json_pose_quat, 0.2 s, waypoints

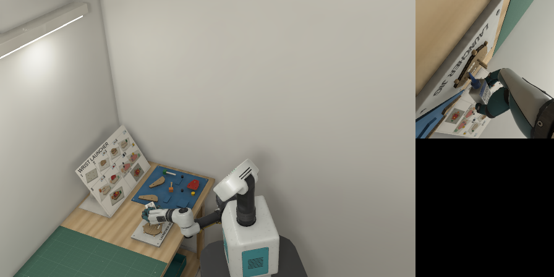R 362 -445 69, 29 -93 -23, 92 34 -20, 39, tips 16 18 124, 24 72 125, 6 72 126, -10 43 56, -22 42 51. Base. Camera 303 868 1450, -13 -79 -59, -99 16 1
{"arm": {"position": [0.362, -0.445, 0.069], "rotation": [0.459, 0.397, 0.678, -0.416], "gripper": 0.039, "thumb": [0.016, 0.018, 0.124], "index": [0.024, 0.072, 0.125], "middle": [0.006, 0.072, 0.126], "ring": [-0.010, 0.043, 0.056], "little": [-0.022, 0.042, 0.051]}, "base": [0.000, 0.000, 0.000]}

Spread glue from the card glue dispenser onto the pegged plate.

{"arm": {"position": [0.359, -0.448, 0.078], "gripper": 0.025, "thumb": [0.016, 0.030, 0.123], "index": [0.023, 0.067, 0.124], "middle": [0.006, 0.065, 0.124], "little": [-0.021, 0.041, 0.051]}, "base": [0.000, 0.000, 0.001]}
